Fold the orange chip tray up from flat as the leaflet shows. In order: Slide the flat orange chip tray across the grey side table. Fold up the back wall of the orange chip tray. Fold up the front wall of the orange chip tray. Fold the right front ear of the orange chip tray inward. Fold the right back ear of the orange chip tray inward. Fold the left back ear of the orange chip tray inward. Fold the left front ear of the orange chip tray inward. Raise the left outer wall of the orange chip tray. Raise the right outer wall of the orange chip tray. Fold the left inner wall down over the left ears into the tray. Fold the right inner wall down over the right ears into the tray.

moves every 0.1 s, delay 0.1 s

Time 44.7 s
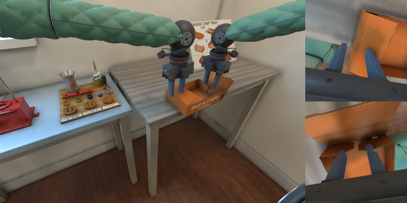C536 R568586395500600501552500415039e653486312 L525581369502600500586499551038e406506329

L502516500500500501491
L501518500501500498500
L501519500501500497500
L501520500501500498500
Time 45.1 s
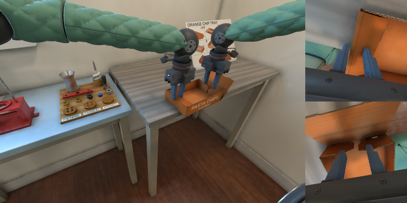C536 R568586395500600500552500415039e653486312 L526587370498600499586502551029e409509331

L500516499501500499497
L500509498
L498502498500500500474
L496499497e501500500
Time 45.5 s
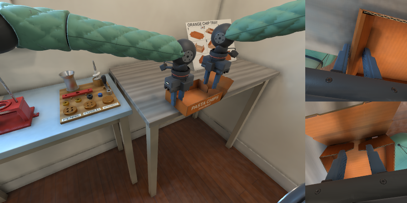C537 R568586395500600500552500415039e653486312 L526594370500600500586500551026e409513332

L495499496
hold
L498500498
hold
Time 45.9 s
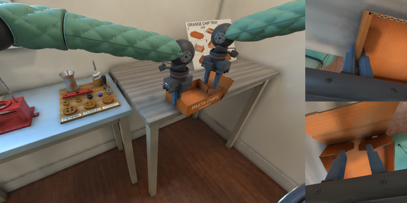C537 R568586395500600500552500415039e653486312 L525594369501600500586499551006e407511332

hold
hold
R500489498
R501474499500499500500
R502469502501492502496
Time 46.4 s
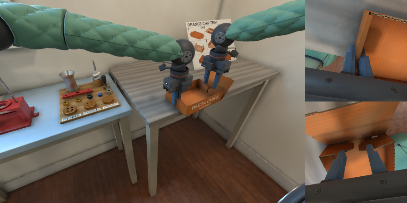C537 R568585395500600500552500415042e653485311 L525594369500600500586500551006e408511331

R503474506501485504500
R505480510501481505500
R505484513501481504500 L499500500
R503487516501481504500 L495499507
